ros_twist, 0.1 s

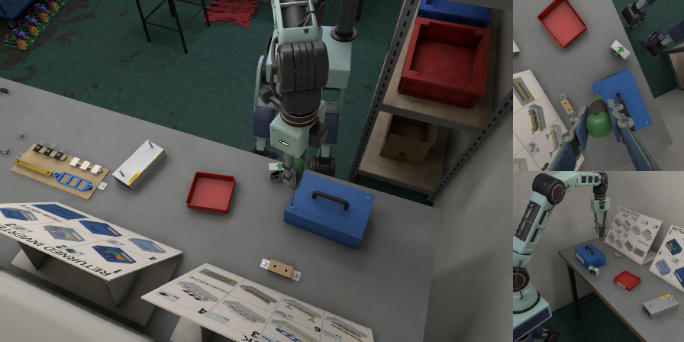R 580 42 249, 0 1 -100, -92 40 0, 30. Base. Camera 976 63 875, -52 -14 -84, -18 98 -5

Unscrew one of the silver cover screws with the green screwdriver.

twist: {linear: {x: 0.000, y: 0.000, z: 0.000}, angular: {x: 0.01, y: 0.00, z: -2.20}}
gripper: {position: 0.000}
cmd_vel: {linear: {x: 0.000, y: 0.000}, angular: {z: 0.00}}
